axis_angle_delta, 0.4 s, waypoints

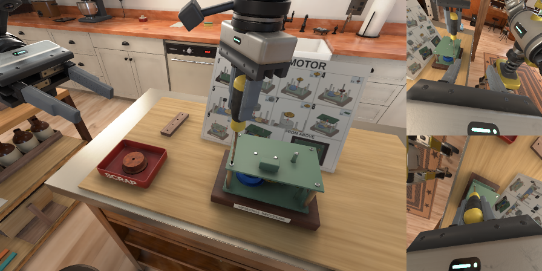R 401 53 286, -3 4 -100, 78 63 0, 29. L 302 266 314, -1 -94 -35, -100 1 0, 59. Base. Head 18 41. Camera 120 26 461, 72 24 -66, 31 -95 0

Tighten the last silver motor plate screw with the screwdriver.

right position: 0.0 0.0 0.3; rotation: -0.01 0.00 -1.00 36.6; gripper: 1.9
left position: 0.0 0.0 0.0
base: 0.0 0.0 0.0
